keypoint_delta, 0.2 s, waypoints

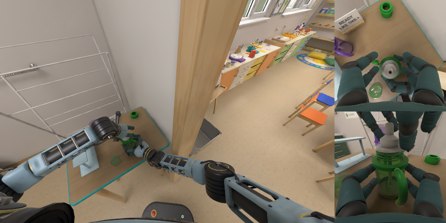R -227 632 326, -85 14 52, 52 0 85, 55, tips 19 -36 131, 19 36 131, -19 36 131, -19 -36 131. L -232 549 344, 0 88 48, 100 0 1, 51, tips 19 34 131, 19 -33 131, -19 -34 131, -19 34 131. Base. Camera 680, 0 74 67, 100 0 0

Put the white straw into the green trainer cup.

R500500500508500513492500487t500512499i500480496m500480496r500520496 L500479500527499502474499501t500513500i500487500m500487500r500513500 B500500500
